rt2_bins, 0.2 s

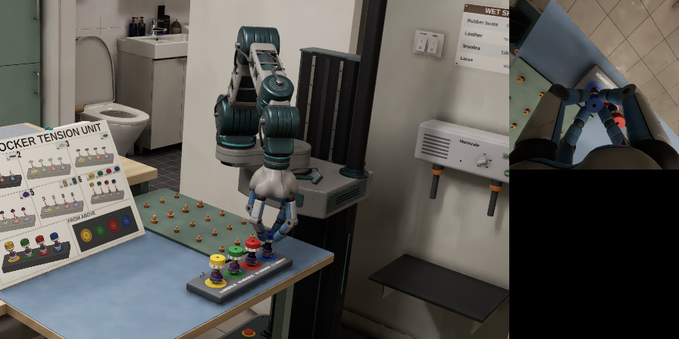R 476 235 87, 0 0 -100, 100 -3 0, 27, tips 0 -23 157, 23 0 157, 0 23 157, -23 0 158. Base. Camera 1753 1059 722, -78 -54 -31, -59 80 9

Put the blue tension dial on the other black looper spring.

0 128 128 128 129 128 46 235 128 128 128 128 128 128 128 128 128 128 128 128 128 128 128
